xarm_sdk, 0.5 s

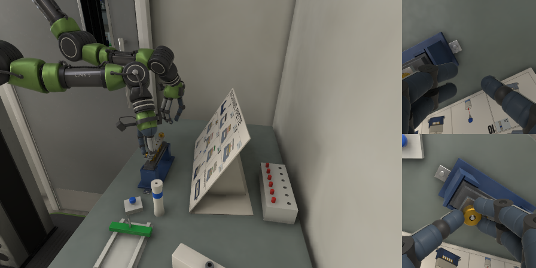R 637 -67 132, -8 10 -99, -60 79 13, 10, tips 0 -13 144, 12 13 145, -12 15 146. L 660 160 152, -7 -11 -99, 52 84 -13, 23, tips 0 21 146, 12 -20 146, -12 -19 147. Base. Camera 885 -650 533, -12 87 -47, 99 14 2
right.set_servo_cartesian([637.3, -66.5, 132.3, 172.8, -0.1, -143.0])
right.set_gripper_position(70)
right.move_thumb(0.0, -13.3, 144.4)
right.move_index(11.5, 13.2, 145.5)
right.move_middle(-11.5, 15.2, 145.8)
left.set_servo_cartesian([659.9, 159.9, 152.3, -172.4, 0.2, 148.5])
left.set_gripper_position(156)
left.move_thumb(0.0, 20.9, 145.7)
left.move_index(11.5, -19.5, 146.4)
left.move_middle(-11.5, -19.3, 146.7)
base.move(0.0, 0.0, 0.0)

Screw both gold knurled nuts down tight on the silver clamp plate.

right.set_servo_cartesian([634.6, -67.0, 132.2, 172.8, 0.1, -203.0])
right.set_gripper_position(0)
right.move_thumb(0.0, -6.9, 141.7)
right.move_index(11.5, 9.6, 144.4)
right.move_middle(-11.5, 9.8, 144.1)
left.set_servo_cartesian([660.0, 171.6, 152.4, -173.0, -0.1, 219.8])
left.set_gripper_position(158)
left.move_thumb(0.0, 20.7, 145.6)
left.move_index(11.5, -19.4, 146.4)
left.move_middle(-11.5, -19.3, 146.8)
base.move(0.0, 0.1, 0.0)
